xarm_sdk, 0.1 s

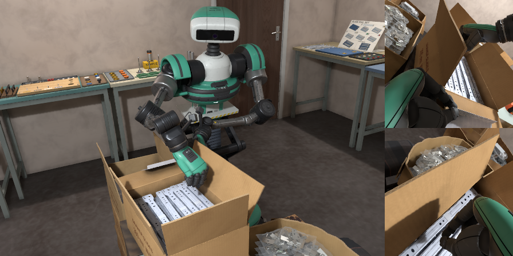R 630 -392 927, -21 3 -98, 90 40 -18, 0, tips 15 42 124, 17 54 125, 7 44 65, -10 42 57, -22 42 52. L 447 -360 923, 15 -97 -21, -98 -18 11, 0, tips 17 -43 124, 18 -52 126, 7 -45 63, -10 -43 56, -22 -42 51. Base. Camera 1391 -743 1483, -83 38 -40, 44 90 -5
right.set_servo_cartesian([629.7, -392.0, 926.9, -169.6, -6.5, 112.9])
right.set_gripper_position(0)
right.move_thumb(15.2, 42.3, 124.2)
right.move_index(16.6, 53.7, 125.3)
right.move_middle(6.5, 44.1, 65.0)
right.move_ring(-10.4, 41.8, 57.3)
right.move_little(-21.7, 41.5, 52.2)
left.set_servo_cartesian([446.8, -360.4, 923.2, 151.8, -76.2, -52.3])
left.set_gripper_position(0)
left.move_thumb(17.0, -43.0, 123.9)
left.move_index(18.4, -52.3, 125.8)
left.move_middle(6.5, -44.7, 62.9)
left.move_ring(-10.4, -42.8, 55.7)
left.move_little(-22.1, -41.6, 50.7)
base.move(0.0, 0.0, 0.0)

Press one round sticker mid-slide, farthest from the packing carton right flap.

right.set_servo_cartesian([630.8, -390.3, 917.5, -168.5, -6.5, 112.8])
right.set_gripper_position(5)
right.move_thumb(15.2, 41.3, 124.2)
right.move_index(16.6, 54.7, 125.3)
right.move_middle(6.5, 44.1, 64.8)
right.move_ring(-10.6, 42.1, 57.0)
right.move_little(-20.9, 40.6, 52.8)
left.set_servo_cartesian([446.6, -360.5, 923.2, 151.9, -76.1, -52.2])
left.move_thumb(21.8, -61.7, 115.4)
left.move_index(19.7, -33.9, 117.6)
left.move_middle(6.6, -44.8, 62.9)
left.move_ring(-10.7, -42.2, 56.2)
left.move_little(-21.5, -41.7, 51.5)
base.move(-0.1, 0.0, 0.0)
